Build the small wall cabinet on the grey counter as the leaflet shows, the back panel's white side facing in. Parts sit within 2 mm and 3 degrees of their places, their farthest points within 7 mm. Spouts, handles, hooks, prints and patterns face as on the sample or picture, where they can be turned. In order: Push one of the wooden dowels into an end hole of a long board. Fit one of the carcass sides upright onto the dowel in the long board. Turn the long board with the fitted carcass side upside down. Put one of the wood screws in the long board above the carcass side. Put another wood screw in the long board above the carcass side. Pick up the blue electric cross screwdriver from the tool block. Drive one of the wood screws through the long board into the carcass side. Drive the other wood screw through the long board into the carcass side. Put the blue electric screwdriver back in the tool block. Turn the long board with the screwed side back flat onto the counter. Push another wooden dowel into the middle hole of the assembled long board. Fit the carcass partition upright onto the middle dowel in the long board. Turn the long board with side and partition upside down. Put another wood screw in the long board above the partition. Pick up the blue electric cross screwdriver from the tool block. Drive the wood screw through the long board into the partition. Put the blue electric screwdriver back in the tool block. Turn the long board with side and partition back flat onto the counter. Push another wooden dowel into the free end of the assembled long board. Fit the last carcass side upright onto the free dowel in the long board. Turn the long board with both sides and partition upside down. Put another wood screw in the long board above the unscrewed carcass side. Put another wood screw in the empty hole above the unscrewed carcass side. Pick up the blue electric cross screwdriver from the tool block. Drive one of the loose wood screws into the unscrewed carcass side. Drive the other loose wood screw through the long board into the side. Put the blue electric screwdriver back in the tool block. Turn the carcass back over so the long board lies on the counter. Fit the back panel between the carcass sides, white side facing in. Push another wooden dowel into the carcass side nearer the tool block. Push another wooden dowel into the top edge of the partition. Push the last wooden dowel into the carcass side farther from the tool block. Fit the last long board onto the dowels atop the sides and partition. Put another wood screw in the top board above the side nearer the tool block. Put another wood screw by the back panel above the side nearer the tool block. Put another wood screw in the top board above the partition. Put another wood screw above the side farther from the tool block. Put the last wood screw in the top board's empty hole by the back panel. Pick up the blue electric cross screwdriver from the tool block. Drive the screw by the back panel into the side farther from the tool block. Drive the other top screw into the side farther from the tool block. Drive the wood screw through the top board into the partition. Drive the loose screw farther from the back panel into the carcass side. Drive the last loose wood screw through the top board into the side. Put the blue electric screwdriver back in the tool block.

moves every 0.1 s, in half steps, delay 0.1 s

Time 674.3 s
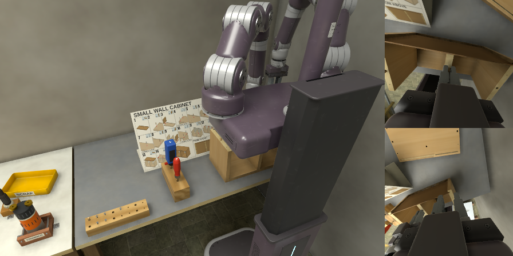C535 R599635527500600500599500517026e603518494 L566662490500600500593500538006e554539470

hold
hold
L499504496
L499498496
L497494497
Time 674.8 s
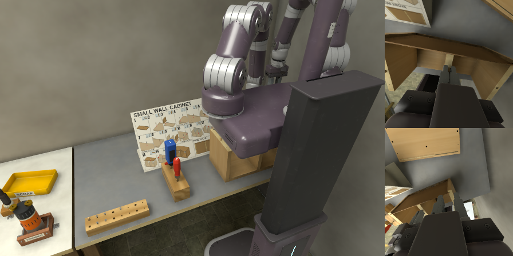C535 R599635528500600500599500517026e603518494 L566662490500600500593500538006e554538470

L497492495
L496500493
L499508494
L500510498
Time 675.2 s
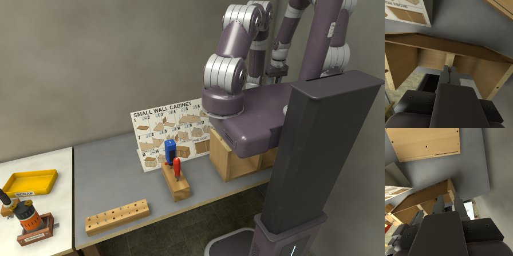C535 R599635528500600500599500517026e603518494 L565661490500600500593500538006e554538469

L500508498
L500504498
hold
hold
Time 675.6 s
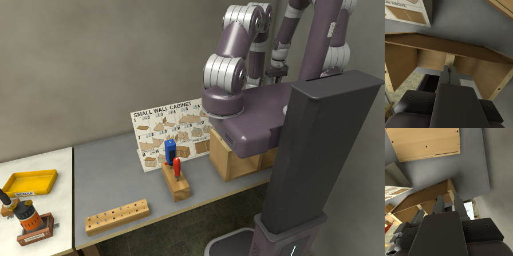C535 R599635528500600500599500517026e603518494 L565663490500600500593500538006e554539470

hold
L500504498
L500510498
L500512498
L500512498
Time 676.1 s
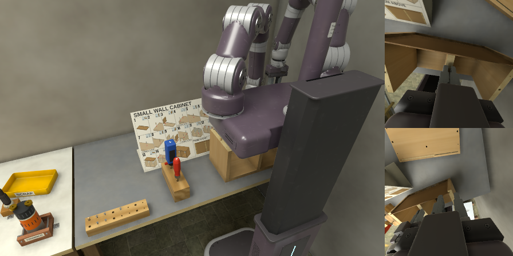C535 R599635528500600500599500517026e603518494 L565664490500600500593500538006e554540470

L500510498
hold
hold
hold
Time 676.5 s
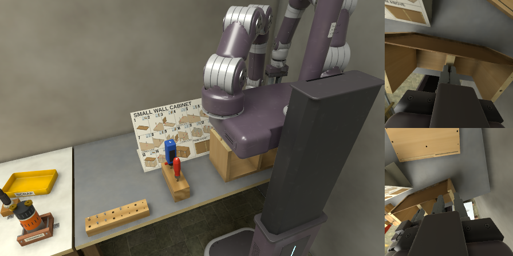C535 R599635527500600500599500517026e603518494 L565665490500600500593500538006e554541470

L500502498500500500510
L499498496500500500508
hold
hold
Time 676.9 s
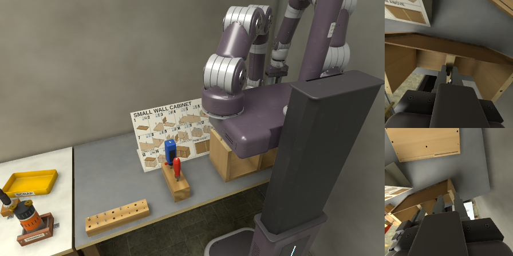C535 R599635528500600500599500517026e603518494 L565665490499600500593501538014e554541470

hold
hold
hold
hold
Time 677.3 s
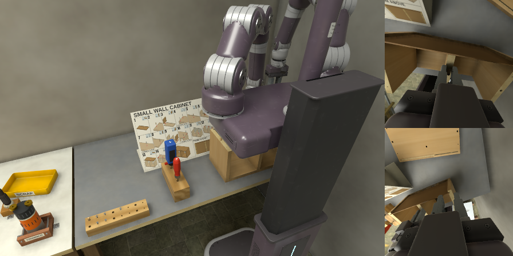C535 R599635528500600500599500517026e603518494 L565664490500600500593501538014e554541470

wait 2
L497500497
hold
L497498497
hold
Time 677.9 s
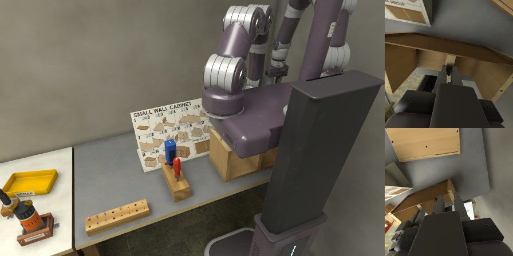C535 R599635528500600500599500517026e603518494 L565665489500600500593501538014e554541470

hold
L500480498
L499464496
L499472496
hold
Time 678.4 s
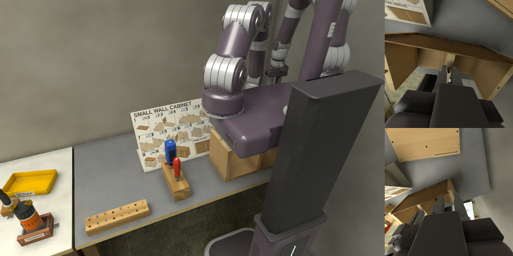C535 R599635528500600500599500517026e603518494 L565661489500600500593500538014e554537469

hold
hold
L498500499500500500486
hold
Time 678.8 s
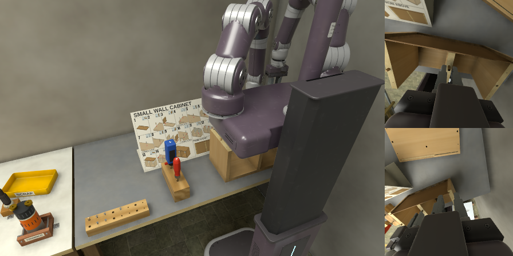C535 R599635528500600500599500517026e603518494 L565660489500600500593501538014e553536469

L499498496
hold
hold
hold
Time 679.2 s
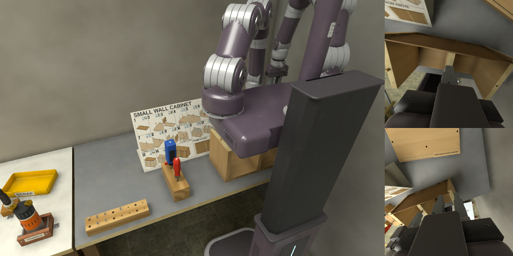C535 R599635528500600500599500517026e603518494 L565660489500600500593501538000e553536469

L500506498
L500514498
L498518499
L498520499
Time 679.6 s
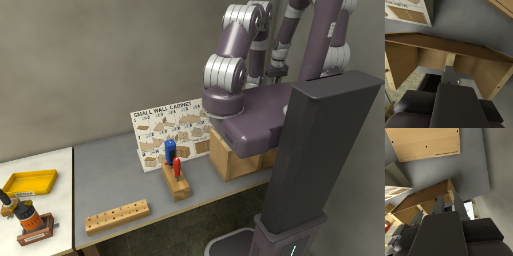C535 R599635528500600500599500517026e603518494 L565661489499600500593501538000e554538469

L498528499
L498530499
L498528500
L498528500
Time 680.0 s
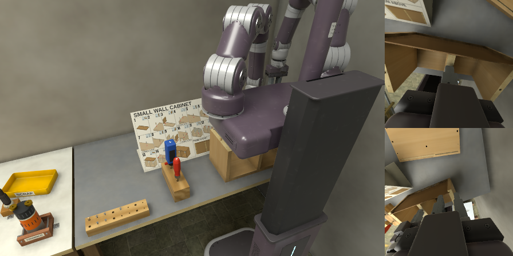C535 R599635527500600500599500517026e603518494 L565664490500600500593500538000e554540470

L498526500
L498522500
L498514500
L498508500
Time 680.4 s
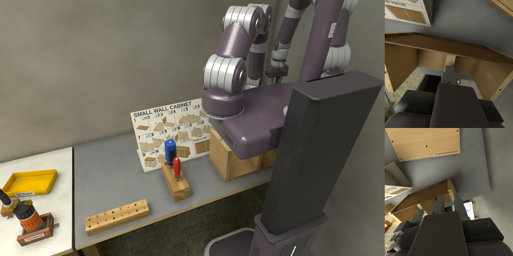C535 R599635527500600500599500517026e603518494 L565664490500600500593500538000e554540470

L498506499
hold
hold
L498496499502500500520
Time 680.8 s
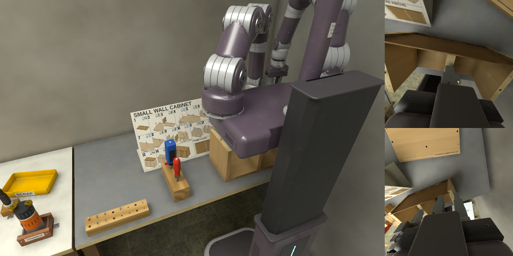C535 R599635528500600500599500517026e603518494 L565664490500600499593501538000e554540470

L492484500
L474464504
L450452506
L422446511502500501500
